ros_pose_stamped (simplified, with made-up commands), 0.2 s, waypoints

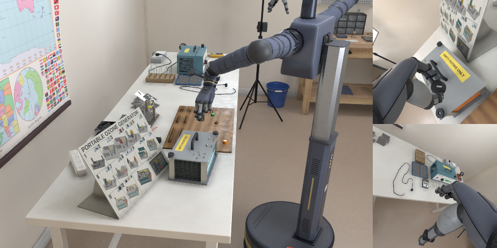R 362 -411 544, 0 0 -100, 100 0 0, 96, tips 15 -12 123, 21 106 124, 4 106 125, -13 107 122, -28 104 102. L 301 559 212, 0 2 -100, 19 -98 -2, 25, tips 15 -27 124, 24 -67 126, 6 -67 125, -10 -43 56, -22 -42 51. Base. Camera -538 1904 909, 51 -75 -42, -83 -56 0
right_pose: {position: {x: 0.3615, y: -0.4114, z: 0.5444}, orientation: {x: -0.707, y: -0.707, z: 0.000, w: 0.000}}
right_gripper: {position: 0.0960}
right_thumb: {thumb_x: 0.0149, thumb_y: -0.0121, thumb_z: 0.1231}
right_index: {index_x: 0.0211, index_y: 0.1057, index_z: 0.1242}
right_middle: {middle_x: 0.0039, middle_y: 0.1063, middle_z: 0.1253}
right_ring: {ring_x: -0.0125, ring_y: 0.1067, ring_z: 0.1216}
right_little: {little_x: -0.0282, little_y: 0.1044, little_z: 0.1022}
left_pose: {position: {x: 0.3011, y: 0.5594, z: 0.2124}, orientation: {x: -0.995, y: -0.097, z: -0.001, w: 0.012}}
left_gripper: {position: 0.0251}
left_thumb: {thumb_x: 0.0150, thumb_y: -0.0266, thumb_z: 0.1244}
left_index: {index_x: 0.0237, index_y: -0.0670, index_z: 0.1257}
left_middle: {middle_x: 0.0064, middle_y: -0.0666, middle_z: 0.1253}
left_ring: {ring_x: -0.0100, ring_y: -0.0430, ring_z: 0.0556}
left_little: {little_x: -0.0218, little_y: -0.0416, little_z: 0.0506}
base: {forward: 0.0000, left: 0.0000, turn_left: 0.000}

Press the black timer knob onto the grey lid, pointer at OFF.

right_pose: {position: {x: 0.3617, y: -0.4113, z: 0.5444}, orientation: {x: -0.707, y: -0.707, z: 0.000, w: 0.000}}
right_thumb: {thumb_x: 0.0149, thumb_y: -0.0120, thumb_z: 0.1231}
left_pose: {position: {x: 0.2803, y: 0.5951, z: 0.2133}, orientation: {x: -0.984, y: -0.179, z: 0.002, w: 0.016}}
left_gripper: {position: 0.0105}
left_thumb: {thumb_x: 0.0159, thumb_y: -0.0379, thumb_z: 0.1218}
left_index: {index_x: 0.0227, index_y: -0.0603, index_z: 0.1242}
left_middle: {middle_x: 0.0062, middle_y: -0.0621, middle_z: 0.1235}
left_ring: {ring_x: -0.0102, ring_y: -0.0433, ring_z: 0.0554}
left_little: {little_x: -0.0212, little_y: -0.0408, little_z: 0.0511}
